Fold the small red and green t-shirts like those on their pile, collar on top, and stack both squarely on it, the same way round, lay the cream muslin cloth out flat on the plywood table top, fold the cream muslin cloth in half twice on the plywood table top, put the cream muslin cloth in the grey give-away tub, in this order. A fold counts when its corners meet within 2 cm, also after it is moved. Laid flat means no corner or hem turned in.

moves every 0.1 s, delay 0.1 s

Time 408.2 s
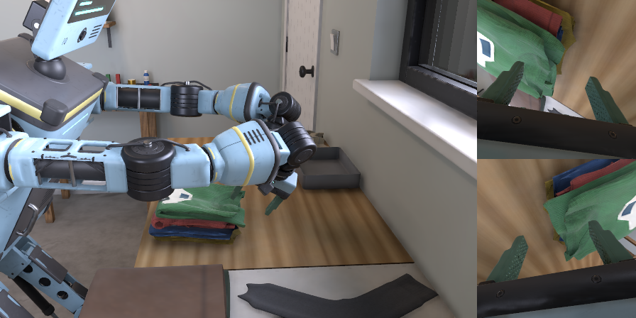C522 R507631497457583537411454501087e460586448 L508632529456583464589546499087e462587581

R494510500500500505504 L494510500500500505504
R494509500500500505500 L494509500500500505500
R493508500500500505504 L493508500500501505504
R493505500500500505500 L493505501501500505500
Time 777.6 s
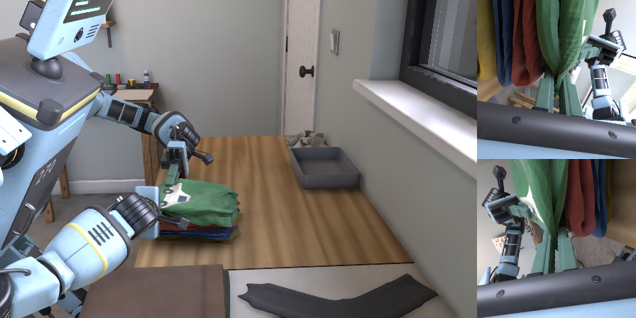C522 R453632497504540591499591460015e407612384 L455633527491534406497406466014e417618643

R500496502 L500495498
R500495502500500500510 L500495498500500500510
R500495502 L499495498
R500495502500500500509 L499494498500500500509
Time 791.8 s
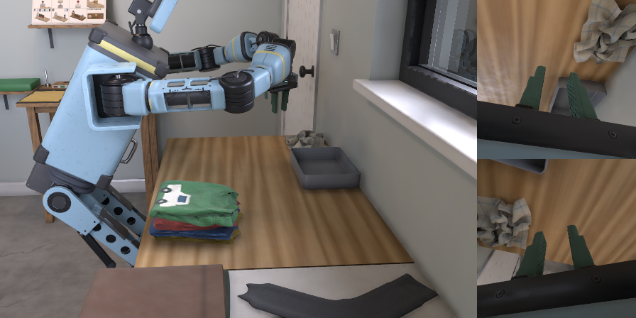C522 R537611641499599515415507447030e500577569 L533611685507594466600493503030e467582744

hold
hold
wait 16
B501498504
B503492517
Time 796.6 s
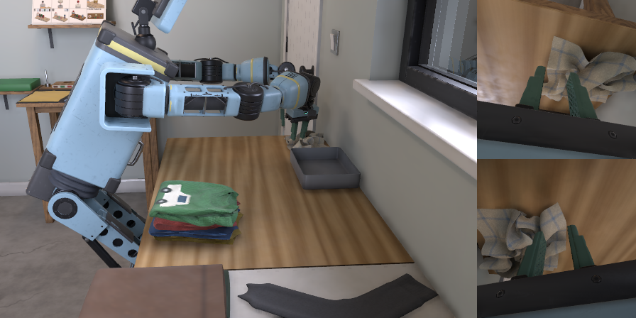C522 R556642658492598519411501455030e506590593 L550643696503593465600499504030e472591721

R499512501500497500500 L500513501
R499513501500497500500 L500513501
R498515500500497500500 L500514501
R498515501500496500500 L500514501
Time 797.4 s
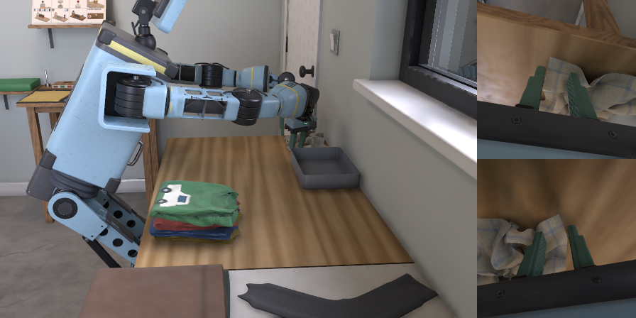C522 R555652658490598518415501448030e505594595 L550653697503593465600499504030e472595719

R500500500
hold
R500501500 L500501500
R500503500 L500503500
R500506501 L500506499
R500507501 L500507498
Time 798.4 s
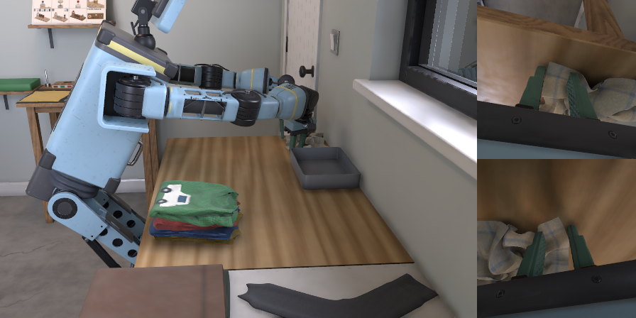C522 R555654658491598518415502448030e504595595 L550655696503594465600498504030e472597718

hold
R500504500 L500504500
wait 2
R500504500500500501496 L500504500499500501496
R501503500 L501504500
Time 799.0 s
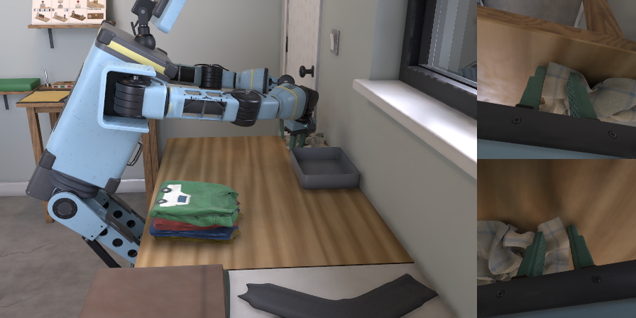C522 R555654658491598518415502448029e504595596 L550655696503593465600498504029e472597718

R501504500500500501496 L502503500500500501496
R502504501 L502504500
R502504501500500500496 L502504500500500500496
R502503501 L503504500
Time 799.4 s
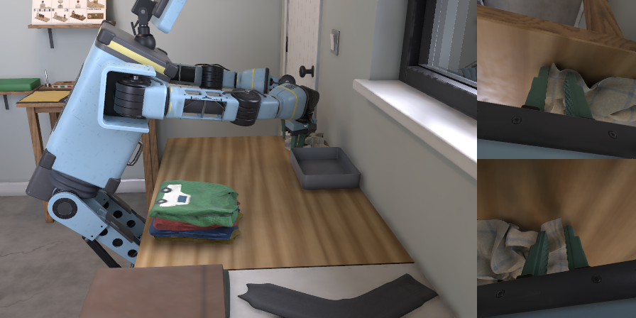C522 R556654659491598519415502448018e504595597 L551655696503593464600498504018e473596716

R502504501499500501497 L503503500500500501497
L502504500
R502504501500500500496 L502504500500500500496
R503504501 L503504500
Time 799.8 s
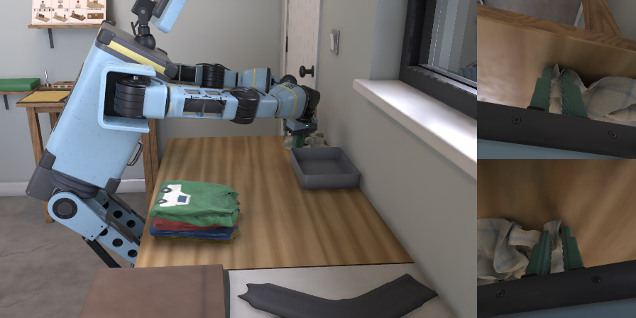C522 R556654659490598518415501448011e503594599 L552655696503593464600498504011e474595713

R503504501500500501497 L503504500500500501497
hold
R502504501500500500497 L502504500500499500497
R502504501
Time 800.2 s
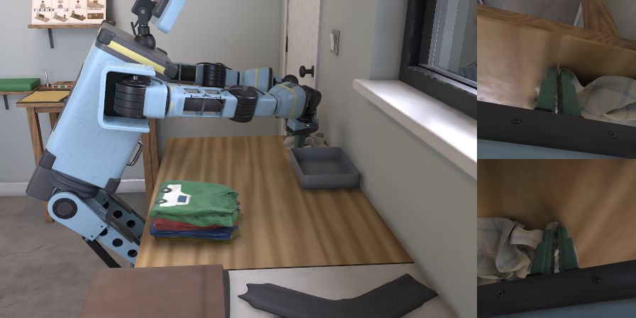C522 R557654660490598519415501448002e502594602 L553655696503593464600499504002e475593707

R502504502
R502504501
hold
hold
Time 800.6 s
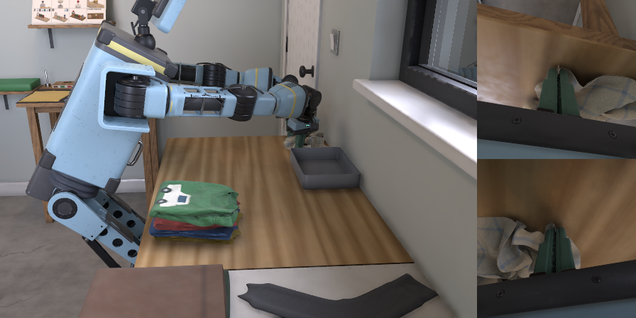C522 R557654660490598519415502448002e502593604 L553655696503593464600498505002e475593708

hold
hold
hold
hold
hold
hold
hold
hold
hold
hold
hold
hold
hold
hold
hold
hold
R501505500
hold
R501504500
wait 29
R499499500500501500500 L500498501501500500500
R498493499 L499492501
R497487498500502499500 L497486501501501500500
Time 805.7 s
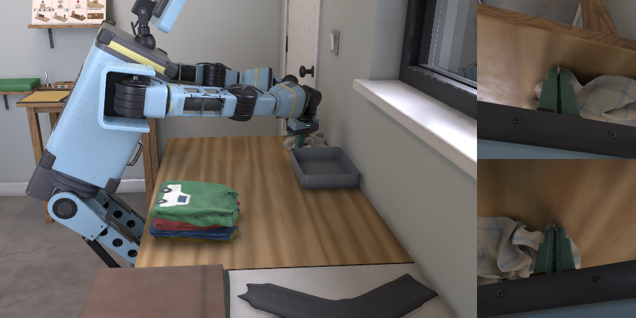C522 R557653660491598519414502448002e503593600 L553654696503594465600498505002e474594712

R496482498500503499500 L495482501502501499500
R495480498501504499500 L494481501502500499500
R495479499501503499500 L495480502501500499500
R495478498501503499500 L495478501501500499500
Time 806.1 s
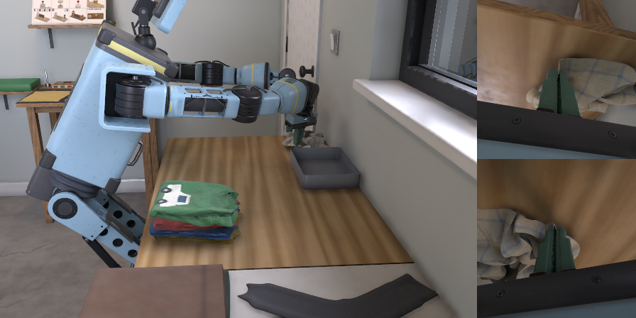C522 R555646659493598520412504452002e506591592 L551647697504594467600497504002e471592721

R495477498500504499500 L495477501502500499500
R495476497500505499500 L494476502502500499500
R494475497500505499500 L494475502502500499500
R494474497500505499500 L494474502502500499500
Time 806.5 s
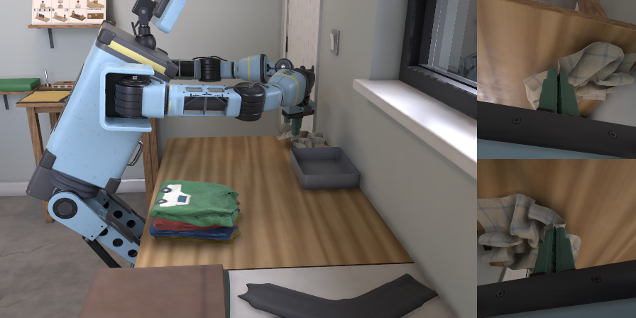C522 R553634658497598520409506459002e508587586 L549635697507595470600495504002e469588727

R494472497500505499500 L494473503502500499500
R493472497500506499500 L494472504502500499500
R493472496500506499500 L494471505502500499500
R493472496500506499500 L494471504502500499500
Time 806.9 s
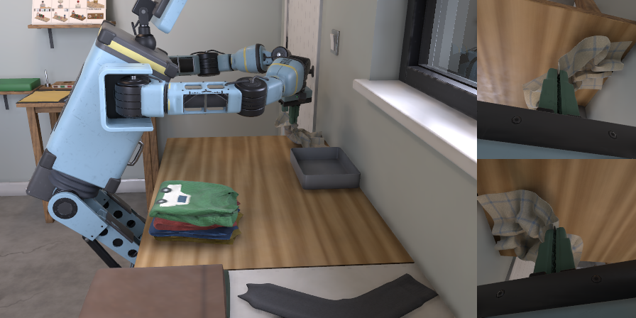C522 R550623657500598521406507466002e509582582 L546624699508596472600493505002e468583731

R493471496500506498500 L493471505502500499500
R493471496500506498500 L493470504502500499500
R493470496500506499500 L493470503502500499500
R493470496500506499500 L493470503502500499500
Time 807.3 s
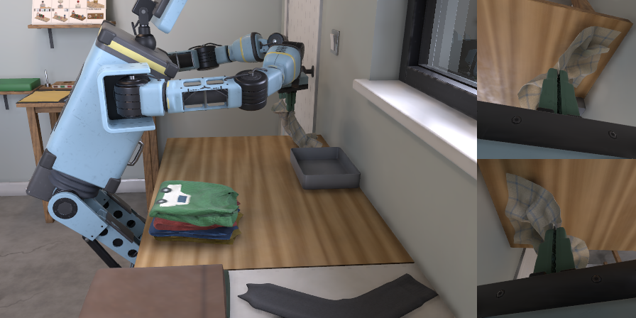C522 R547611656504598521404510474002e509575578 L544611700510596475599491504002e466576734

R492470495500505499500 L493471503502500499500
R492471495499504499500 L492471502502500499500
R492472496499503499500 L492471501502500499500
R491472497500503499500 L492472501502500499500
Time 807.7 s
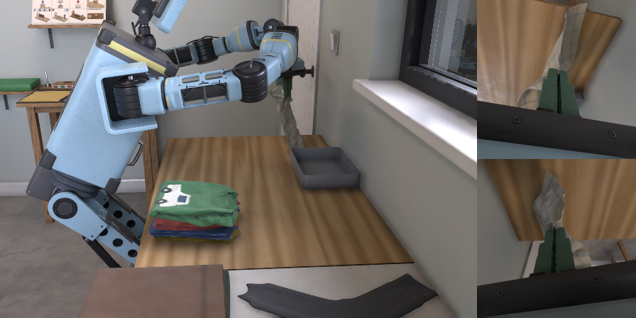C522 R544598654508598520402511481002e509569577 L540599702511597478599489504002e464570735

R491472496500503499500 L493472501501500498500
R492473495500503498500 L493473501501500498500
R492474496500504498500 L493474502502500499500
R492476496499504499500 L492475502502500499500
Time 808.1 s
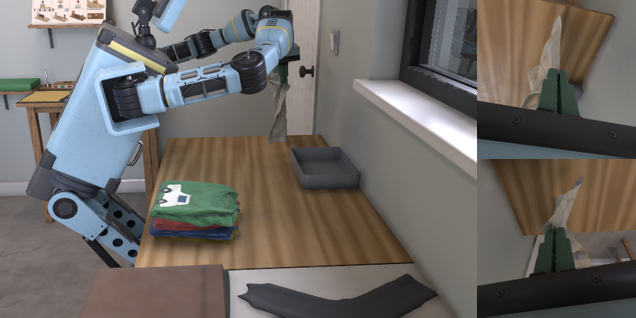C522 R540586652511597520402514486002e508562576 L537586702514597480599487504002e463564736

R492476497499503499500e494479497 L493476501
R493477497500503499500e494478496 L493477501501500499500e494481500
R493478496500503499500e495483497 L493478500501500499500e493480500
R493480496500502499500e495485498 L494479501501500499500e493484500
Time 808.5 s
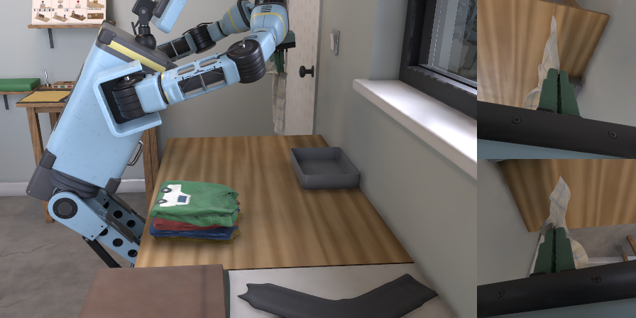C522 R537575651513597519402515491002e505554575 L534576703515597482599485504002e461556736

R494481497500502499500e493482497 L495480501501500499500e494483499
R495482497500502499500e493482497 L495482500501500499500e493485499
R494483497500502499500 L494483500501500499500e495488499
R495488497500502500500 L496488500
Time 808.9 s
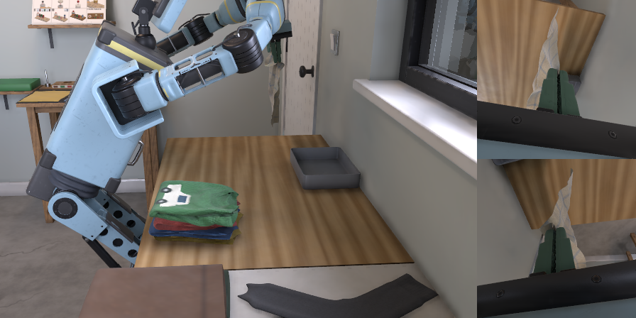C522 R534567649515597518402517494002e503547574 L532568703517597483599484504002e458550735

L498494500
hold
hold
hold
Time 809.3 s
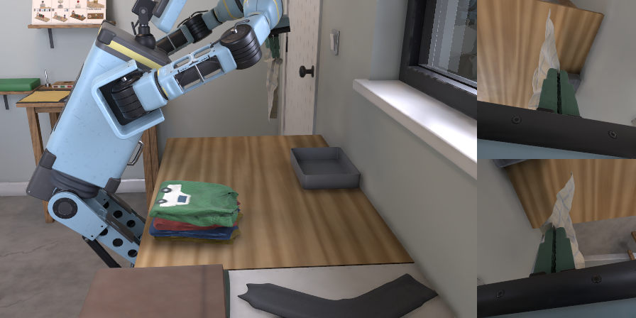C522 R533565649515597518401517495002e503546574 L531565703517597484599484504002e458549735

hold
hold
hold
hold
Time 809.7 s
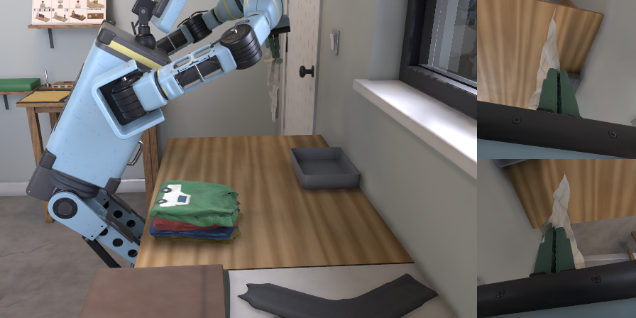C522 R533565649516597518402517495002e503546574 L531565703517597484599483504002e458549735

hold
hold
hold
hold
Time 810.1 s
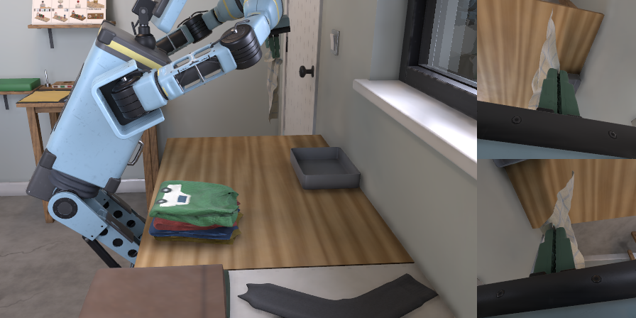C522 R533565649516597518402517495002e503547574 L531565703517597484599483504002e458549735

hold
hold
hold
hold
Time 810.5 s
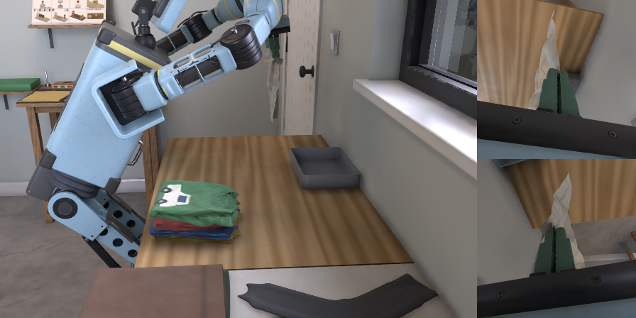C522 R533565649515597518402517495002e503547574 L531565703517597484599483504002e458549735

hold
hold
hold
hold
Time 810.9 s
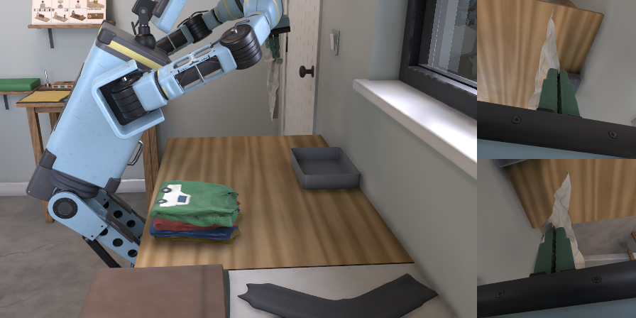C522 R533565649516597518402517495002e503547574 L531565703517597484599483504002e458549735

hold
hold
hold
R500501494499500499500 L500501495501500499500
R500501488499500498500 L500502490501500498500
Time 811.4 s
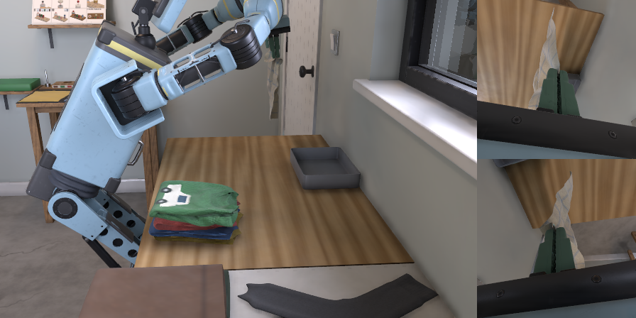C522 R533565648516597518402517495002e503547573 L531565703517597484599483504002e458549735

R500502483500500497500 L500503486501500497500
R500502482500500497500 L500503485
R500503481499501497500 L499503483501499497500
R500503480499501497500 L499503482501499497500
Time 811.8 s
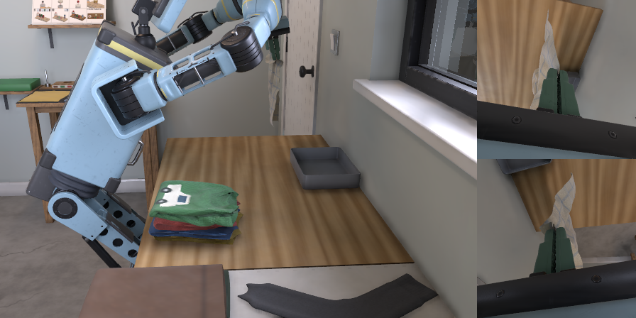C522 R533566641520597517402521495002e503548565 L531567697520597485598480504002e459550735

R500503478499500497500 L499503482501500497500
R500503476499500497500 L499504480501500497500
R500503475499500497500 L499504479501500497500
R499503475499501497500 L500504479501499497500
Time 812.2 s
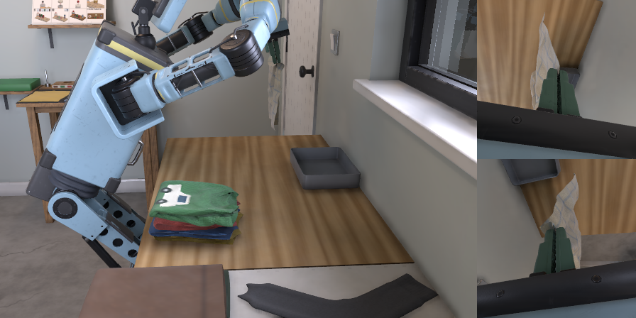C522 R533567631525596515403526495002e503549555 L530568688525596487597475504002e460550733

R499503475499501497500 L500504479501499496500
R500504475499500497500 L499504479501500496500
R500504476499500497500 L499504480501500497500
R500503477499500497500 L500504480501500497500
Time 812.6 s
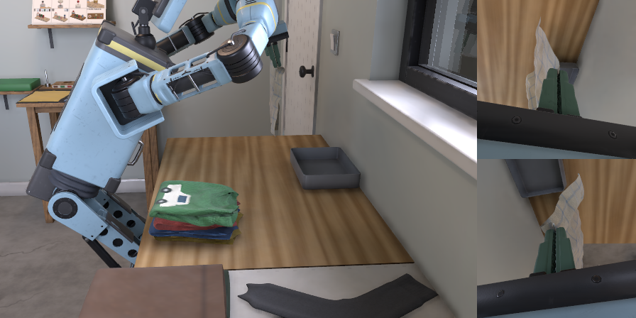C522 R533569621529595514405530496002e501552545 L530570679530595488595470504002e461550731

R500502477499501497500 L499504481501500497500
R500503478499501497500 L499503482501499497500
R500503480499500497500 L500503484501499497500
R500502481499500497500 L500503485502500497500
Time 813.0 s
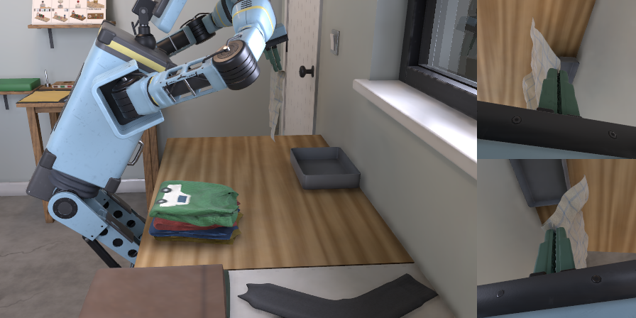C522 R532570611534593513406535496002e498554536 L530571670535593490594466504002e463550728

R500502483499501498500e492501483 L499502487502500497500
R500502485499501498500 L499501489
R499501491 L500501494
hold
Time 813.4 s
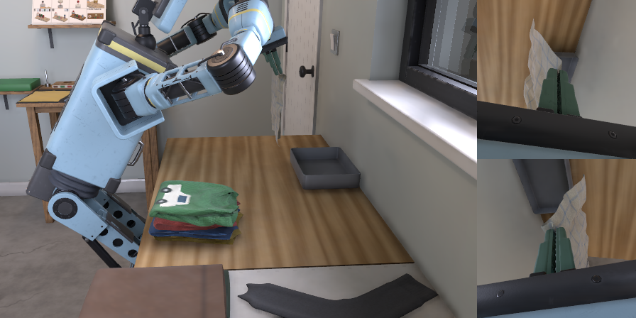C522 R532571605537592512407538496002e496555531 L529572664538592491593463503002e464549725

R501500499499500500500
L500500503
hold
hold
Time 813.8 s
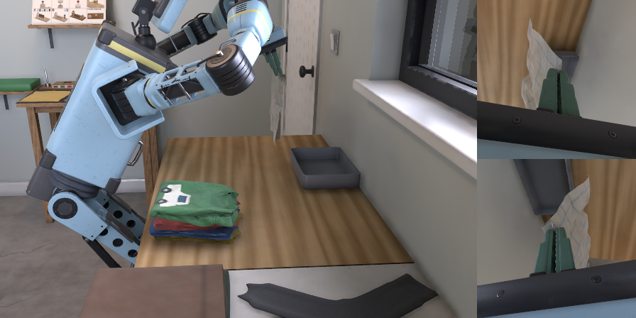C522 R532571604537592512408538496002e496555531 L530572664538592491593462504002e464549725

hold
R502499501 L501500504 B499500499
R503499502 L503500505501499500500 B497501498
R505500503 L504500507 B496501496
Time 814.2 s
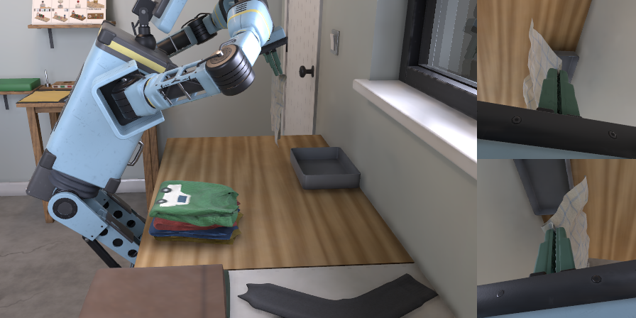C522 R532571604537592512408538496002e495555531 L530572664538592491593463503002e464549725

R506500505500499500500 L504499508500498500500 B494501495
R508500506 L505499509 B493501494
R509500507499499500500 L506500509501498500500 B492501494
R511500508499499500500 L507500511501498500500 B490502493
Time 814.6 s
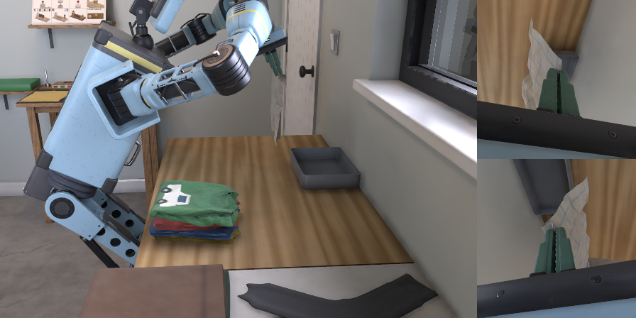C522 R532571604537592512407538496002e492555532 L530572664538592490593462504002e462550724

R512500509499498500500 L509500512501498500500 B489502491
R513499510 L509499513500498500500 B488502490
R515499511500498500500 L510500513500498500500 B487502490
R516500512500498500500 L511500514501497500500 B486502489
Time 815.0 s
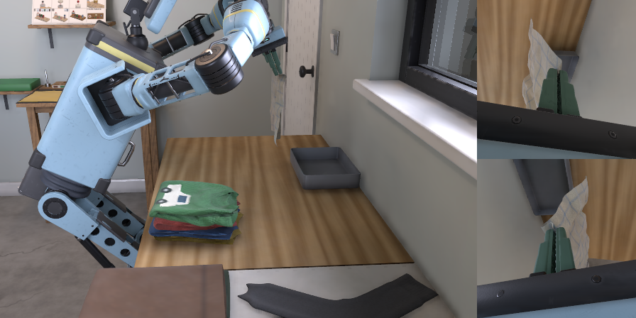C522 R532571604537592512407537496002e487554534 L529572664538592490593462504002e460550722

R516500513500498500500 L512500515501497500500 B486502488
R516500513500498500500 L512499515501497500500 B485503488
R518500513499498500500 L513500515500497500500 B484503487
R518500514499498499500 L512500516500497500500 B484503487
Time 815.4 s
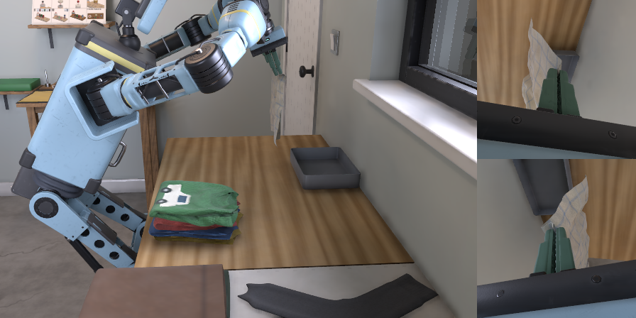C522 R532571604536592512407537496002e480554536 L529572664538592491593463504002e457551718

R518500515500497499500 L512500516501497500500 B484503487
R519500514500497500500 L513500516501497500500 B484503487
R519500514500498500500 L514500516500497500500 B483503486
R519500515500498500500 L513500516500497500500 B483502487
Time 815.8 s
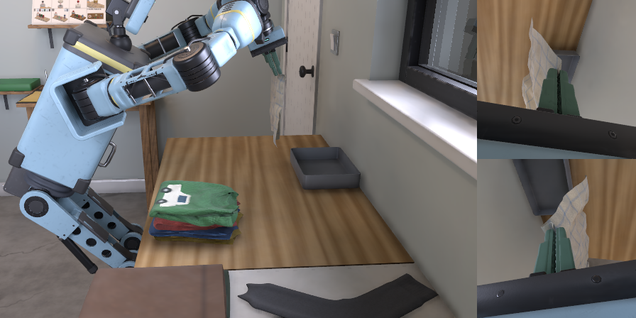C522 R532571603537592512407537496002e472554540 L529572663538592491593463504002e454551714

R518500514500498500500 L512500515 B484502487
R517500513499498499500 L512500514501498499500 B485503487
R518501513499498499500 L513501514501497500500 B485503488
R517500514500498500500 L512500514500497500500 B485503489
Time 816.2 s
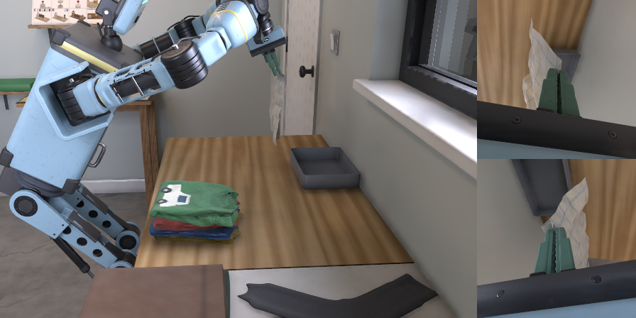C522 R531571603537592511407538496002e464553545 L529572663538592491593462503002e451551710

R515499512500498500500 L511499513 B486502489
R514500510500498499500 L510499512500498499500 B487502489
R514501510 L510500510500497500500 B488502490
R513501509500499500500 L509501509 B490502492
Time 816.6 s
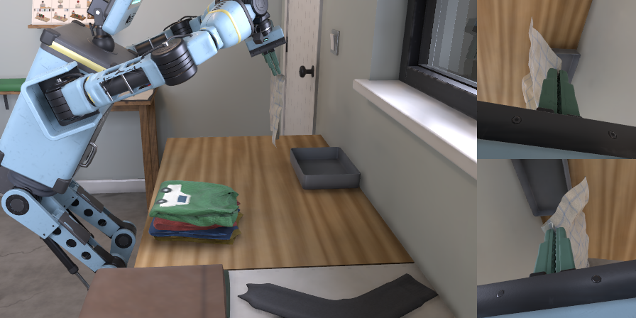C522 R531571602537592512407538497002e457553551 L529572663538592490593462503002e448551706

R511500509499498500500 L507500509501498500500 B491501493
R510499507 L507500508 B492501493
R508500505 L505500506 B493501494
R506500504500499500500 L504500504500499500500 B494501496
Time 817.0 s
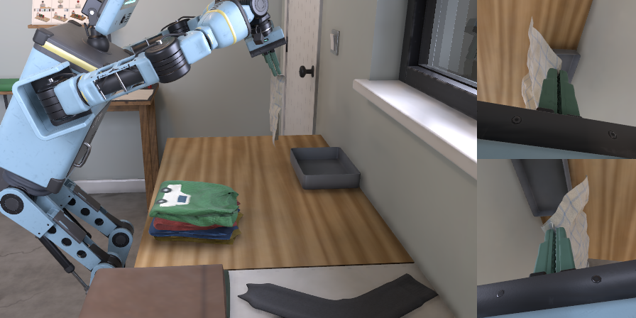C522 R531571602537592511407538497002e453552556 L529572663538592491593462503002e447551703

R505500504 L504500504 B496501497
L502500503 B498501498
R502500500
R501500500
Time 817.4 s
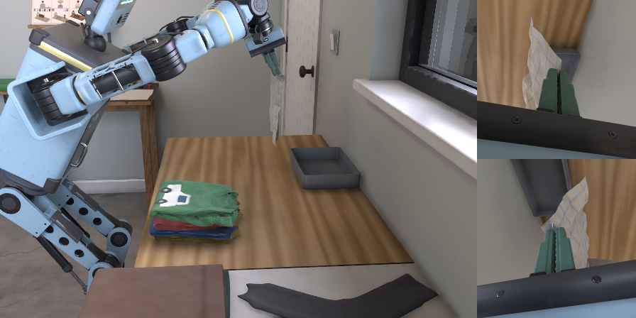C522 R531571603537592512407537496002e451552558 L529572663538592491593463503002e446551702

hold
hold
R500500500 L500500500500500500500
hold
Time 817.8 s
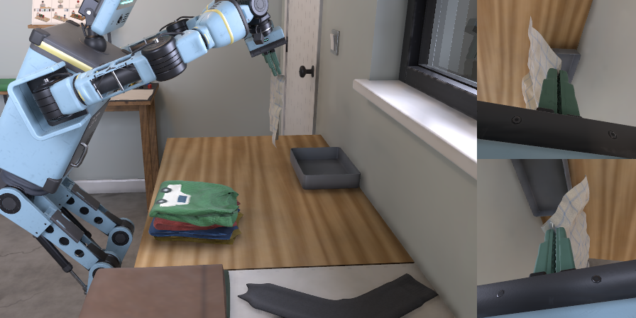C522 R531571603537592512407537496002e451552559 L529572663538592491593463503002e446551702

hold
hold
R504505501 L504505501500500499500
R508510503500500499500 L507510502
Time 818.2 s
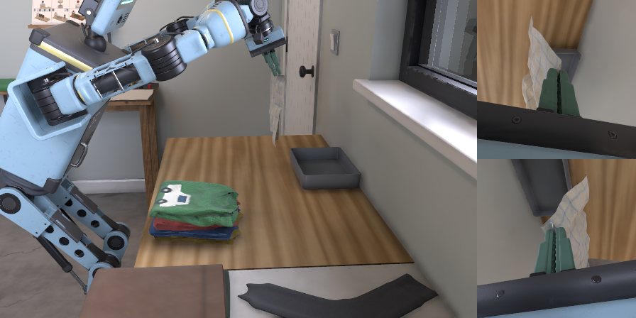C522 R532572603537592512407538496002e452552559 L529573663538592490592462503002e446552702

R509513504500500498500 L509513503500499499500
R508513503 L508513503500499498500
R506513502500500498500 L506513502501499498500
R505513503500499498500 L504513502501499498500
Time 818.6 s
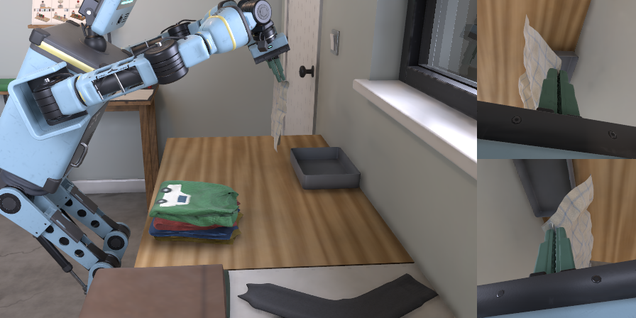C522 R535577604539591512408540496002e453555560 L533579664540591491592460504002e447555703

R504514502500499498500 L502514501500500498500
R502515501500500498500 L501516501500500498500
R498516500 L498516501
R494517500 L494516500
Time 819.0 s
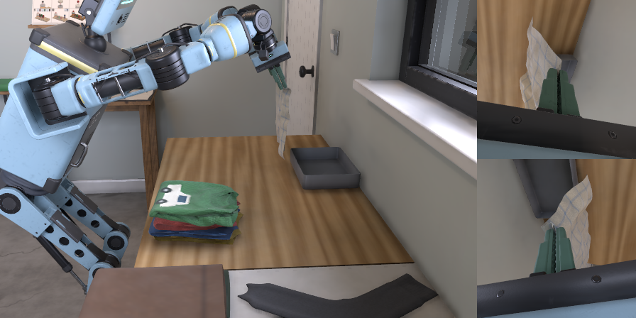C522 R536584605541590512409542496002e454559556 L533585664542590491591458504002e447558708

R491516499 L490516500
R488516499 L488516500
R486516499 L486515500
R485515499 L485515500
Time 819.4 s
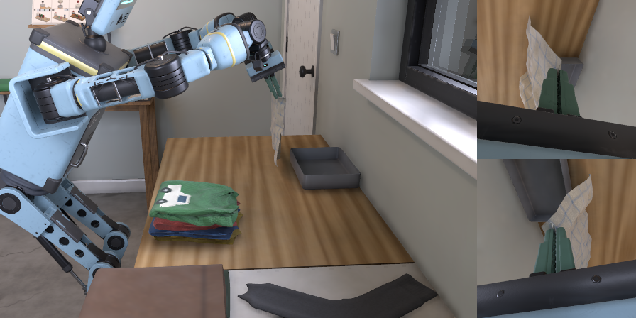C522 R531591605542590512409542496002e454563549 L528592664542590491591458504002e446562715

R484513498 L484514499
R483513498 L483513499
R482513499 L483513500500499500500
R482514499 L483514500
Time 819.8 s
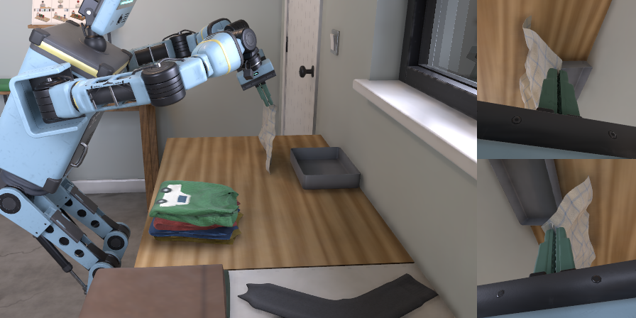C522 R524597604542590512409542496002e452566541 L521598664543590491591458504002e444565722

R482515499 L483514500
R482515499 L483515500501500500500
R482515498 L483516500
R483516498 L483516500
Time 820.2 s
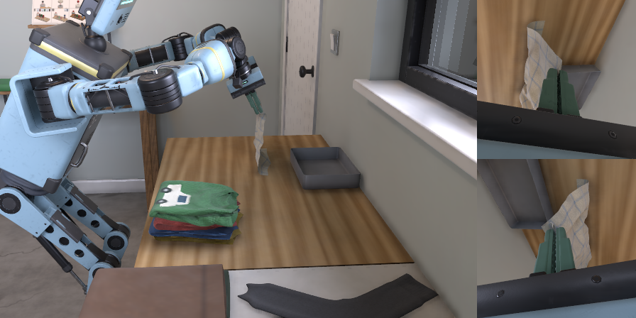C522 R516603604542590512409542496002e451570535 L513605663543590491590457504002e442568727

R483517499 L483516500
R483516499 L483517499
R483517498 L483517500
R483517498 L483516500
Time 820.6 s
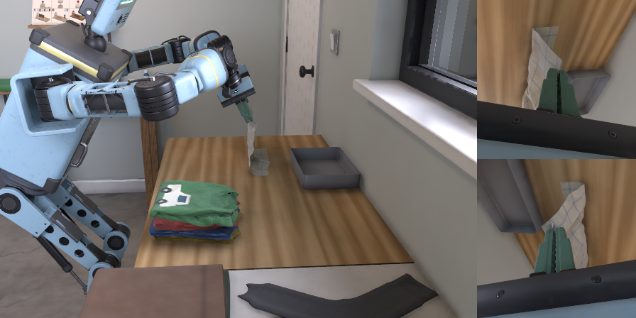C522 R508610604541590512409542496002e449573530 L505612663543590491590458504002e440571732

R483517499 L483516500
R483516499 L484517500
R483516498 L484517500
R483516498 L484516500
